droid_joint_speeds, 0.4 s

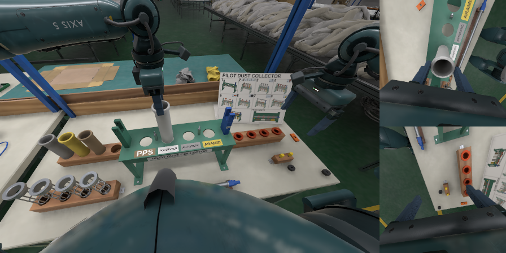R joints 89 89 -75 118 -83 103 -60, 338 -408 329, -1 0 -100, 100 0 -1, 110. L joints 110 19 -94 95 -72 91 -15, 428 26 372, 1 0 -100, -100 0 -1, 56. Torso joints 431. Base. Head -10 48. Camera 107 -13 617, 66 -11 -75, -17 -99 0

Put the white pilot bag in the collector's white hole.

[0.00, 0.00, 0.00, -0.01, 0.00, 0.00, 0.00, 0.00, -0.03, 0.00, -0.08, 0.03, -0.04, -0.09, 0.01, 0.56, -0.001, 0.000, 0.000, 0.000, 0.00, 0.00]
